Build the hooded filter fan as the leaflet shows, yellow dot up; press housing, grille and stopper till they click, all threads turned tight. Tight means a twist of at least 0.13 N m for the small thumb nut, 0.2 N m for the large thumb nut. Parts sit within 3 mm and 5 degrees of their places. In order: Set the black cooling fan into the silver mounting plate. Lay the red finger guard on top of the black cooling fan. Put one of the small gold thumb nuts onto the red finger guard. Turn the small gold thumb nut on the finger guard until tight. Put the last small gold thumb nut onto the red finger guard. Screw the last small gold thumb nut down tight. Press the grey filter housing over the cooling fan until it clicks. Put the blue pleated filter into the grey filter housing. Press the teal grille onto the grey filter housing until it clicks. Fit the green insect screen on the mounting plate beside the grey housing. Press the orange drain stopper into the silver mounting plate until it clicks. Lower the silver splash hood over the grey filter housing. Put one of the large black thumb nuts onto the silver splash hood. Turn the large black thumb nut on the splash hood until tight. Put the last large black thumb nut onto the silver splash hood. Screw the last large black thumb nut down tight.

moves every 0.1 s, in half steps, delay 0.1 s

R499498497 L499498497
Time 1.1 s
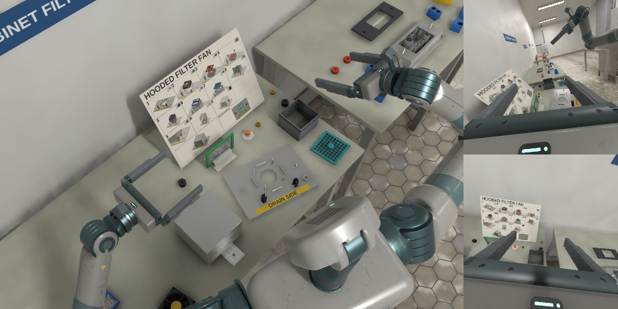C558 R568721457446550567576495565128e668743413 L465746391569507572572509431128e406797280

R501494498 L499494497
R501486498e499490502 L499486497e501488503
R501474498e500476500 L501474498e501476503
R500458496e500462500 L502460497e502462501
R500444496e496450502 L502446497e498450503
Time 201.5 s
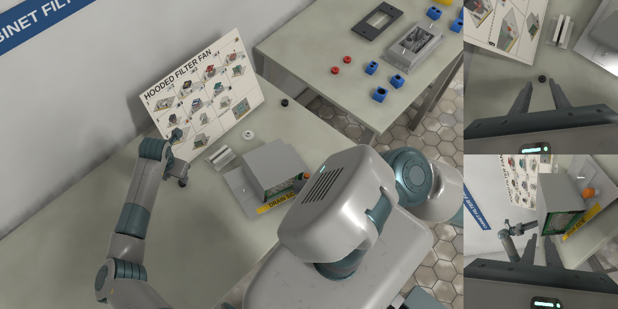C558 R543788400404519523513596477021e667731342 L454805417510597523592500460045e432749317

hold
hold
hold
hold
L503516502
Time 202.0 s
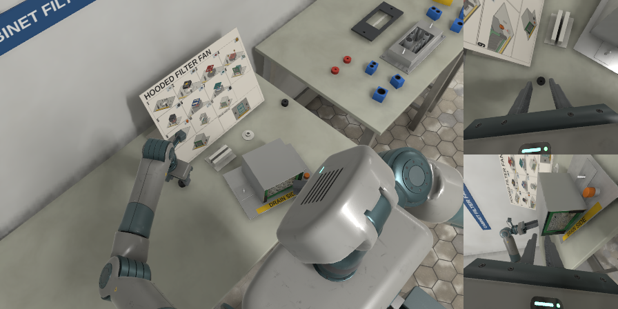C558 R543788400404519523513596477021e667731342 L455808418510597522591500459045e434750319

L505534503
L506548506
L504546505
L503532502500500500500
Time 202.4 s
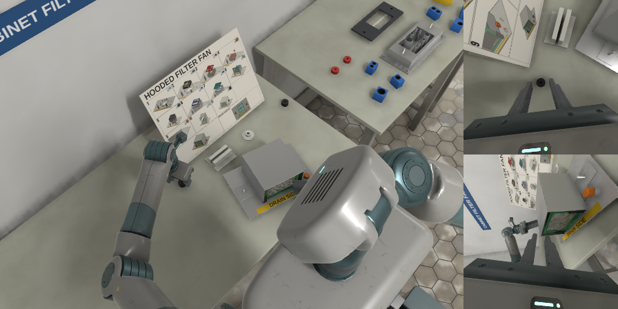C558 R543788400404519523513596477021e667731342 L455812418510597522591500459045e436750319

hold
hold
hold
L499498497500500500470
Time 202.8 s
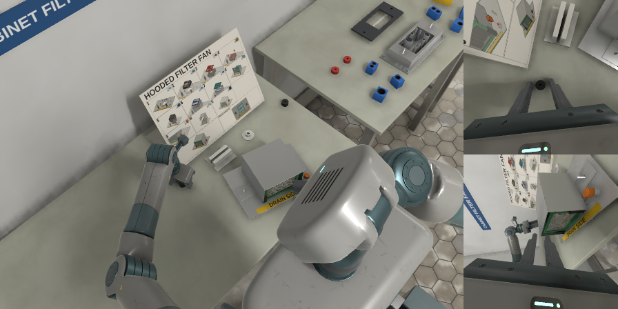C558 R543788400404519523513596477021e667731342 L456816419510597522591500459045e437751320

hold
hold
hold
hold
hold
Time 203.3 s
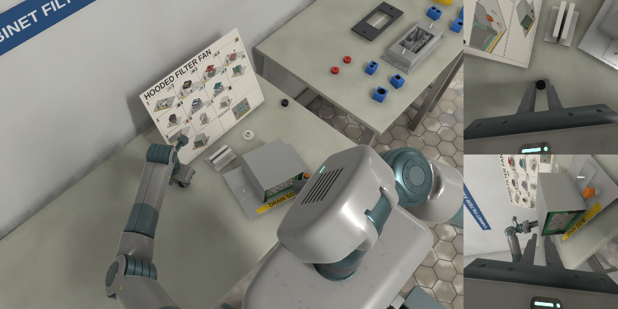C558 R543788400404519523513596477021e667731342 L456816419510597522591500459024e437751320

L522466494500506500500
L548436489500516500500
L596424482500532500500
L636436473500548500500e522498522
L665450467500562500500e538502529
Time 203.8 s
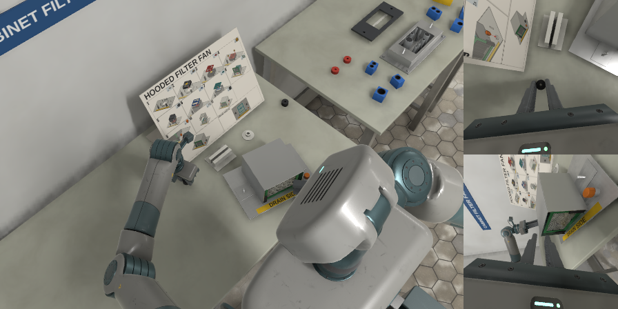C558 R543788400404519523513596477021e667731342 L461809418511597522588500453024e437750321

L678458465500568500500
L682464463498570499500
L674476465499566497500
L636508470499552497500
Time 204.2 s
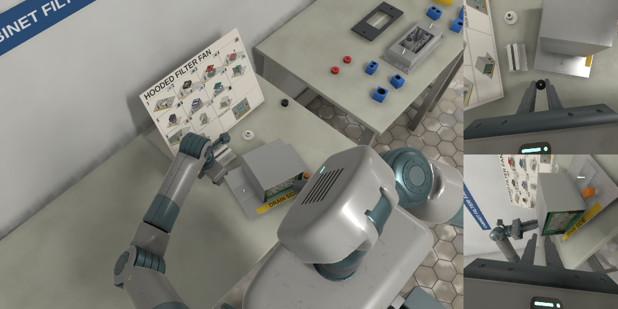C558 R543788400404519523513596477021e667731342 L488802414517597517567501426024e443750326

L591538479501536498500
L548542486
L521528492
hold
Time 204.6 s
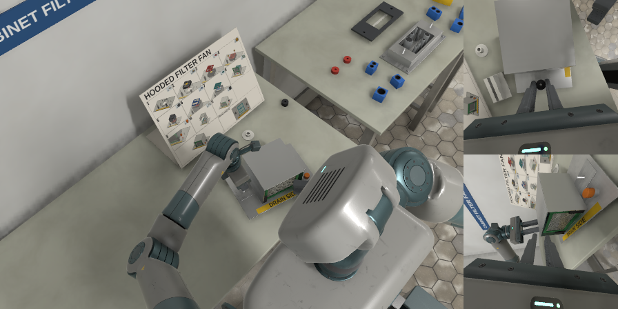C558 R543788400404519523513596477021e667731342 L506805411521597512548500412024e450751329

L502502497500502500500
hold
hold
hold
